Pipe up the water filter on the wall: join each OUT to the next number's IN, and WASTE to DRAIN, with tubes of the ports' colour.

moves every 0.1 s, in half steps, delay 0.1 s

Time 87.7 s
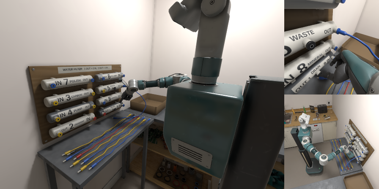C516 R463594504447585506511500599012t515528624i515566626m506544574r491540566l478539559e566540465

R491580508494476503500t500500501e493532498
R490562507497482503500
R489546503499490501500
R489524500500496500500
R496508499500498500500
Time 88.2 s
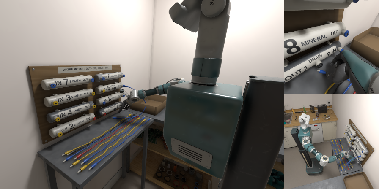C516 R460613506447584494494503600012t515528625i515566626m506544574r491540566l478539559e563546465

R500498497
hold
R500498497
R492506497
R482518495503502500500
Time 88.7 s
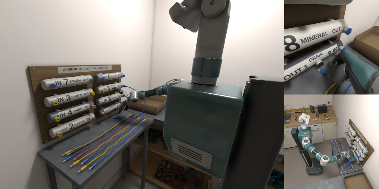C516 R459613506447584494493503600012t515528625i515566626m506544574r491540566l478539559e564547465

R475530494
R469538494503502500500
R472540494504502501500
R483540494
R493532496e479516493
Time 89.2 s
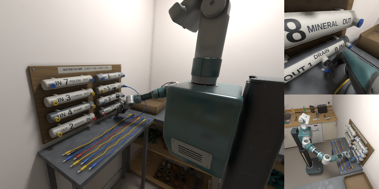C516 R453621506446584496495501600012t515528625i515566626m506544574r491540566l478539559e555552463

R497522497
R500514497
R501506499501500499500
hold
hold
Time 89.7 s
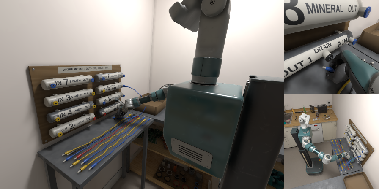C516 R452627506446584497495500600012t516528625i515566626m506544574r491540566l478539559e553555462

Rt499505499i500497500
Rt499506499i500496500
Rt499506500i500495500
Ri500495500
Rt500503500i501494500
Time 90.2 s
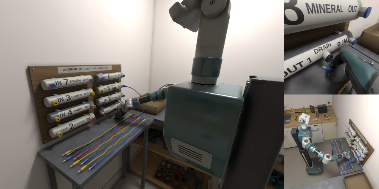C516 R452627506446584497495500600005t515533624i516562626m506544574r491540566l478539559e552555462

Rt500504500i501494500
Rt499501499i500497499
Rt500507497i501493497m500500499l501500499
Rt501513495i502487495m500500497r500500497l501500497
Rt501517494i502485494
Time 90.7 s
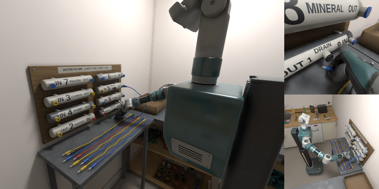C516 R452627506446584497495500600002t516534624i516558625m506544574r491540566l479539559e552555462

Rt501516495m500500497
Rm500500497r499500497l500500498
Rt501515495m500500497l500500498
Rm500500497r500500497l500500498
Rm500500497r500501497l501501498
hold
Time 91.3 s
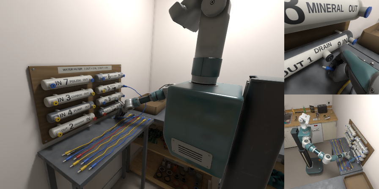C516 R451627506446584497495500600001t516535624i516558625m507544568r490540560l479540555e552555462

Rm500500497r500501497l500501498
hold
R501500496m500500497r500501498l500501498
R501496496
R501494496
Rt500512496i502489496m500501499r499501499l500500499
Rt500507498i501493498
